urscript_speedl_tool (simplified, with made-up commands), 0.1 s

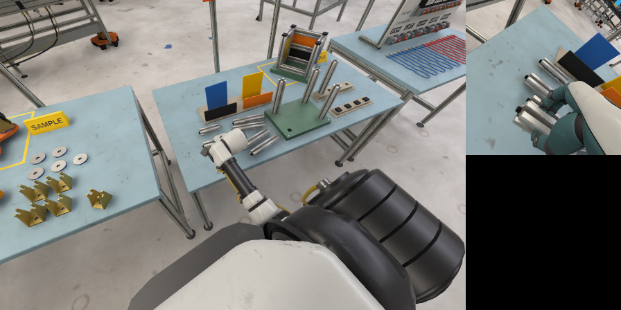R -50 678 483, 0 100 0, -41 0 91, 22, tips 16 30 124, 24 67 125, 6 67 125, -10 43 56, -22 41 51. Base. Head -35 55. Camera 766, 0 82 57, 100 0 0

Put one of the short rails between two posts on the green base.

speedl(in_tool([-0.001, 0.004, -0.013, 0.00, 0.00, 0.00]), a=5)
rq_move(235)
set_thumb([0.000, 0.000, 0.000])
set_index([0.000, 0.000, 0.000])
set_middle([0.000, 0.000, 0.000])
set_ring([0.000, 0.000, 0.000])
set_little([0.000, 0.000, 0.000])
set_base([0.000, 0.000, 0.00])
set_head([0.00, 0.00])
